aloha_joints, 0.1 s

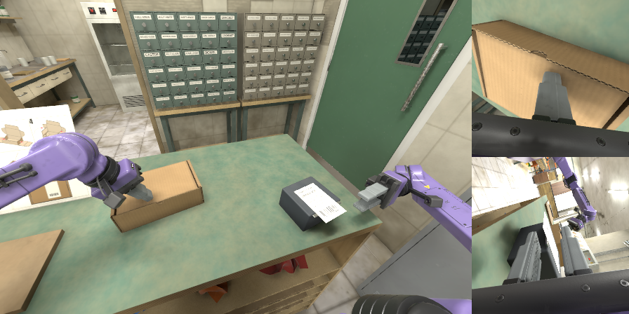R joints 108 117 71 90 54 -152 65, 265 -476 88, 0 100 0, 9 0 100, 29. L joints 111 38 85 97 -46 -82 85, 533 44 88, 18 -40 -90, -1 91 -41, 0. Torso joints 616. Base. Head -25 37. Camera 129 -38 467, 72 -34 -60, -43 -91 0
[1.930, 0.659, 1.477, 1.695, -0.808, -1.430, 1.490, 0.00, 1.881, 2.037, 1.239, 1.579, 0.947, -2.658, 1.142, 0.31, 0.616, 0.000, 0.000, 0.000, -0.439, 0.643]

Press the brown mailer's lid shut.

[1.929, 0.658, 1.475, 1.695, -0.807, -1.432, 1.489, 0.00, 1.894, 2.047, 1.209, 1.598, 0.900, -2.622, 1.092, 0.31, 0.616, 0.000, 0.000, 0.000, -0.438, 0.643]
